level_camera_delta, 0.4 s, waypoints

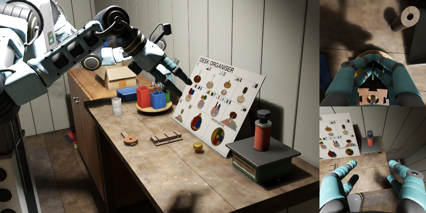R 30 238 827, 65 73 20, 29 0 -96, 69, tips 19 -42 131, 19 43 131, -19 42 131, -19 -42 131. L 0 468 1520, 9 99 10, 44 5 -89, 0, tips 18 8 130, 19 -5 130, -19 -7 132, -19 9 131. Base. Camera 567, -2 34 94, 100 5 0

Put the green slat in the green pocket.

R500500500500500500501t500500500i500500500m500500500r500499500 L500484498500501499509t500507501i500491501m500495499r500504499 B500500500
